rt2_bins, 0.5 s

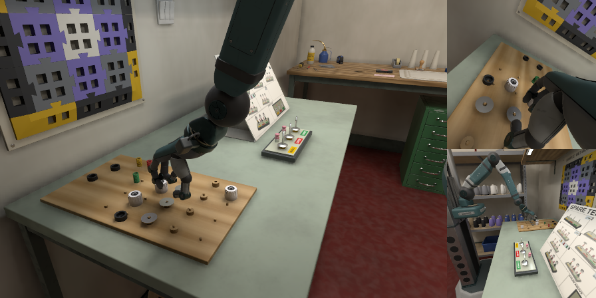R 598 -29 41, 6 18 -98, 94 -34 0, 23, tips 17 20 106, 17 73 107, 6 43 74. Base. Camera 316 395 375, 32 -85 -42, -93 -36 0

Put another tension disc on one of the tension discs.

0 134 128 109 128 128 128 195 128 128 128 128 128 128 128 128 128 128 128 128
